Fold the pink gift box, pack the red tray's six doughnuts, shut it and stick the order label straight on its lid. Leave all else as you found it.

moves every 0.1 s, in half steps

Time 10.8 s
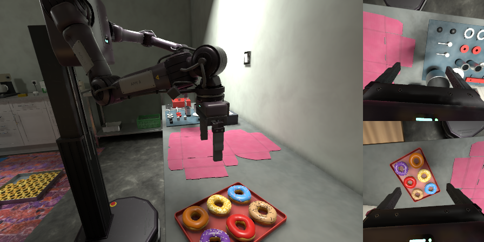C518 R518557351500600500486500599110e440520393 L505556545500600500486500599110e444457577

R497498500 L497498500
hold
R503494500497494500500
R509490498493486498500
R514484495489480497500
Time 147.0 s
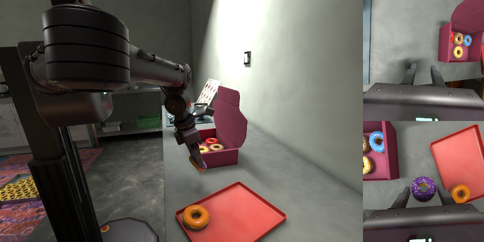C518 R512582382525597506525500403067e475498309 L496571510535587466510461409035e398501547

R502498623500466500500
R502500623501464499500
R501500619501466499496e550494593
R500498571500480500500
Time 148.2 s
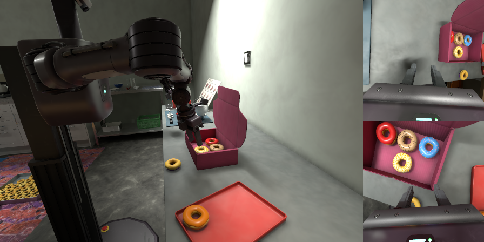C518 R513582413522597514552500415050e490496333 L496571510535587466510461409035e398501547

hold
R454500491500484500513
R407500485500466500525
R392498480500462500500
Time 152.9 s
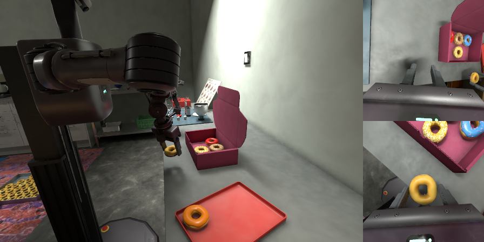C518 R487589414516597521581500441069e489501329 L496571510535587466510461409035e398501547

R525444536500500500497
R547482571e527482570
R560498589
R561500590500498500500
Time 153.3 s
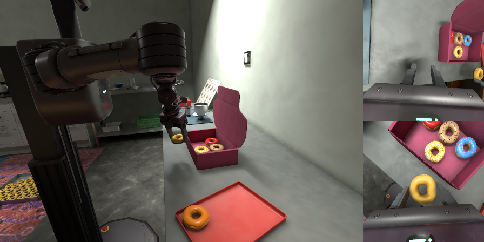C518 R497582427515597521581500441068e493496342 L496571510535587466510461409035e398501547

R559500587
R557498583
R559496585
R555498580
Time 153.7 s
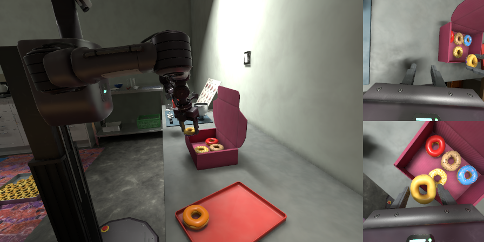C518 R509582444515597521581500441067e496497361 L496571510535587466510461409035e398501547

R532498549
R511498515
R500498497501498499500
hold
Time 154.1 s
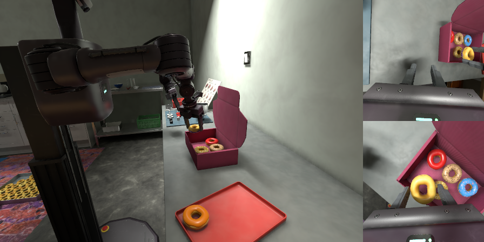C518 R515582454515597521582500442067e496497367 L496571510535587466510461409035e398501547

R499498496
R499502499
R501522501
R504544504500502500500
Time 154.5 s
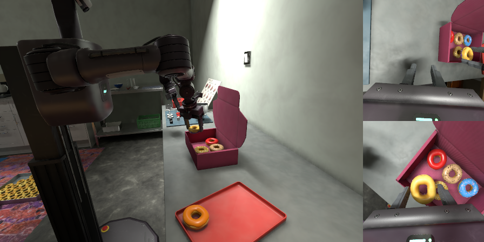C518 R515584454515597521582500442067e496498368 L496571510535587466510461409035e398501547

R505554506
R507552507
R505550509
R504550507
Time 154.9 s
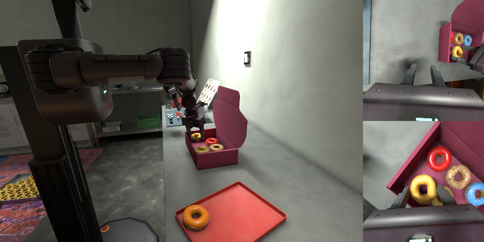C518 R517597456515597521581500442067e495505372 L496571510535587466510461409035e398501547

R504544507
R504538504
R504528504
R503522503501500499515
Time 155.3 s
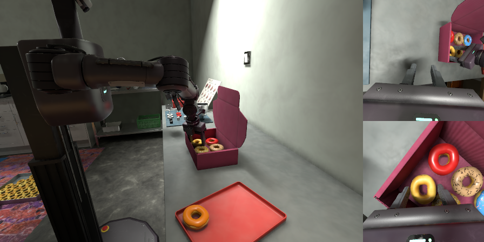C518 R518606458515597521581500442067e494510375 L496571510535587466510461409035e398501547

R500512500
R499504499500500500500
R499500499
hold
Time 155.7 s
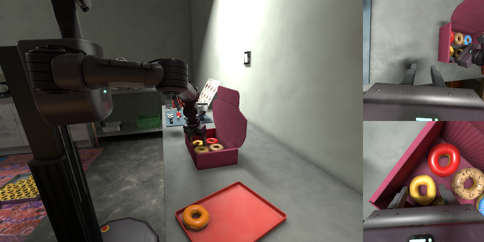C518 R519607458515597521581500442082e494511376 L496571510535587466510461409035e398501547

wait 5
R497498497
hold
R497498497
hold
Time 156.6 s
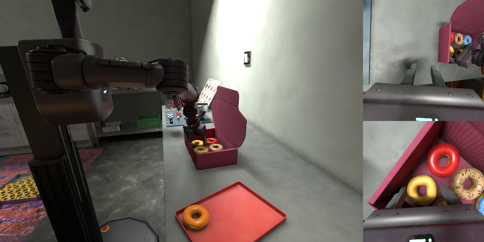C518 R518608458515597521581500441082e494511376 L496571510535587466510461409035e398501547

hold
R497500497
R497502497500500500497
hold
R499502499
R499500499500500500496
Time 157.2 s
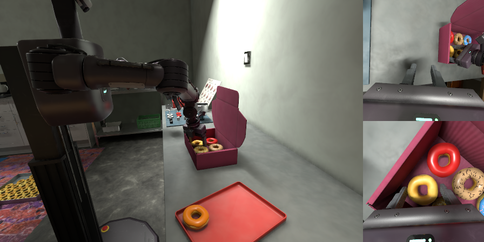C518 R518608458515597521581500441079e494512376 L496571510535587466510461409035e398501547

hold
R499498499501500499497
hold
hold
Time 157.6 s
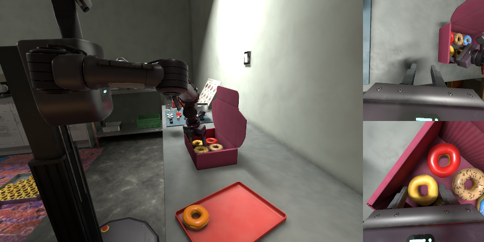C518 R518608458515597521581500441075e494512376 L496571510535587466510461409035e398501547

hold
R497498497500500500497
R497498497500500500496
R499498499500500500509
R500498497500500500497
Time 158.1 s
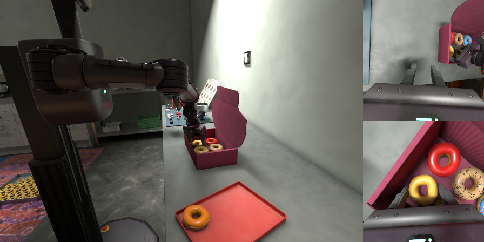C518 R518608458515597521581500441072e494512376 L496571510535587466510461409035e398501547

hold
hold
R499498499500500500509
hold
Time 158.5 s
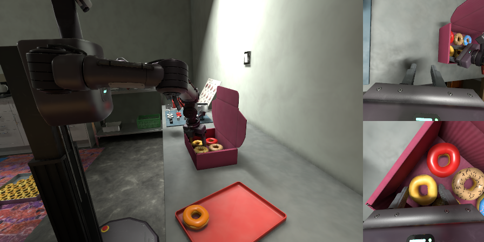C518 R518608458515597521581500441072e494512376 L496571510535587466510461409035e398501547

R497498497500500500497
R497498497
hold
hold
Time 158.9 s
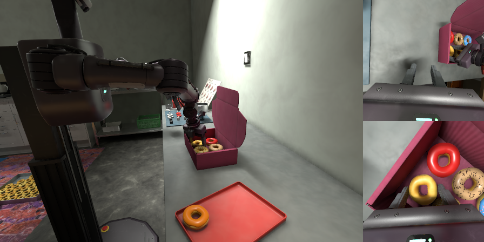C518 R518608458515597521581500441070e494512376 L496571510535587466510461409035e398501547

hold
hold
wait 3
R499486499500500500497
R499472499500500500496
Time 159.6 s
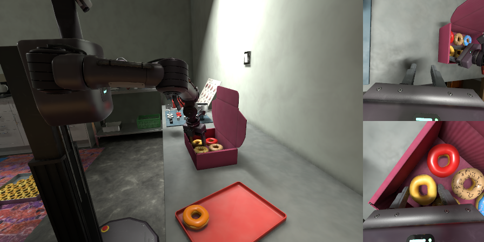C518 R518606458515597521581500441069e494511376 L496571510535587466510461409035e398501547

R497456497501500499509
R497446497
R500432497
R499426496499500501497
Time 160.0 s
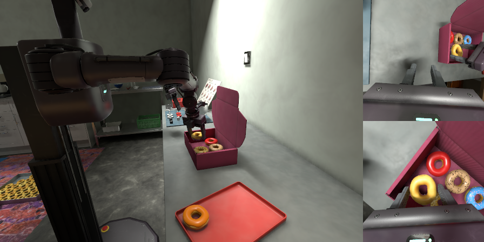C518 R518593458515596522581500441068e495505373 L496571510535587466510461409035e398501547

R499426490
R502436476e502462479
R506458448500502500509e503468456
R512480424500502500497e503482432
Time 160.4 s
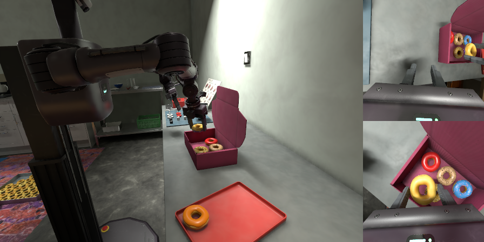C518 R520582450515597521581500441066e496497367 L495571510535587466510461409035e398501547

R514494406500502500496e500496421
R516498399500502500509
R517500397500502500500
R517500397500504500497
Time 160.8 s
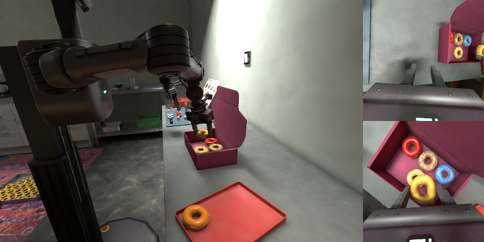C518 R524582428516596521580500439065e494496347 L496571510535587466510461409035e398501547

R516500399
R517500397500502500500
R517502397500502500496
R516504396499504501509
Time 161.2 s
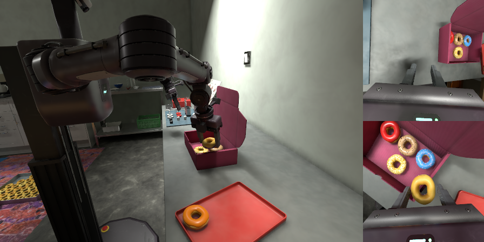C518 R527582405516596521578500438064e488496327 L496571510535587466510461409035e398501547

R517506397499504501509
R516510399500502500500e460502439
R514516400500502500509e460504445
R515520402500504500500e461506452
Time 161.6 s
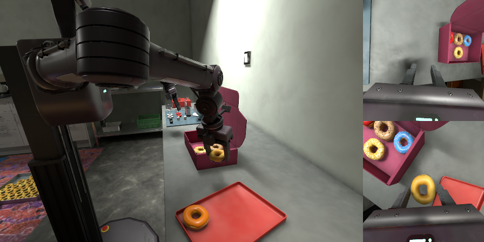C518 R531585383516597520577500436064e478497313 L496571510535587466510461409035e398500547

R515528402
R518530405499502499500
R517532403499504499500
R515534404
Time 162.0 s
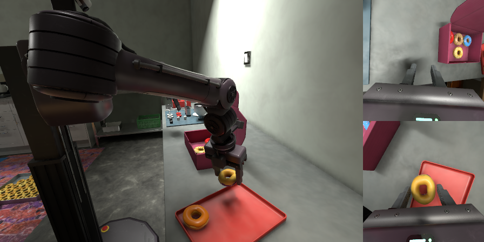C518 R535591364517597519575500434064e470500304 L496571510535587466510461409035e398501547

R515534404500504500500
R514532411
R507518445
R501504483
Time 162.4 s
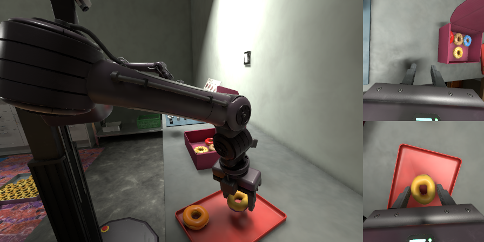C518 R538598346517597520574500433064e465502300 L496571510535587466510461409035e398501547

hold
hold
hold
hold
hold
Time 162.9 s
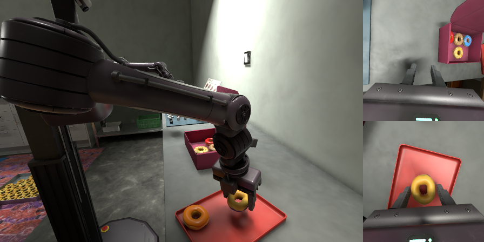C518 R538598347517597519574500433064e465502300 L496571510535587466510461409035e398501547

R499498501
hold
hold
hold
R496516498
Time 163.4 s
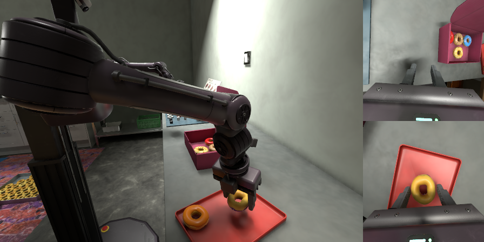C518 R538598347517597519574500433064e465502300 L496571510535587466510461409035e398501547

R493532498
R493534498
R496528498
R496524498e510502507
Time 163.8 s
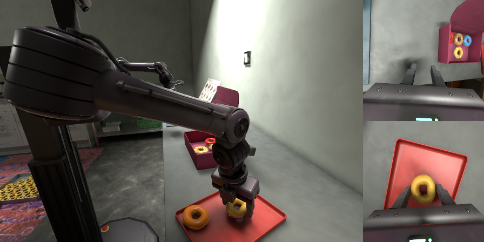C518 R537605347517597519574500433064e466504301 L496571510535587466510461409035e398501547

R496520498500500500535
hold
hold
hold
